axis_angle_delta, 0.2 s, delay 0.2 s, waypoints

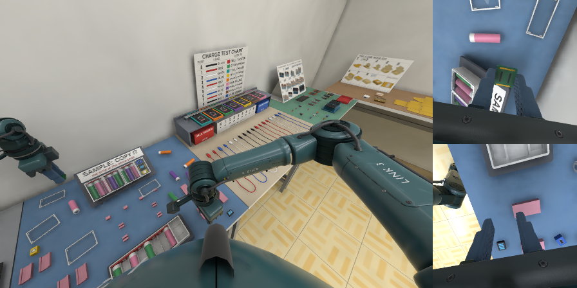R 317 35 75, 1 1 -100, 77 64 1, 33. L 426 566 134, 1 0 -100, 76 64 1, 27. Base. Head 0 41. Camera 113 0 564, 75 0 -66, 0 -100 0

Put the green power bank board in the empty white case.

right position: 3.3 -8.1 -2.6; rotation: -0.93 0.38 0.05 0.5
left position: -2.3 -7.1 5.6; rotation: -0.64 0.75 0.12 0.2; gripper: 2.5
base: 0.0 0.0 0.0
head: -0.1 -0.1
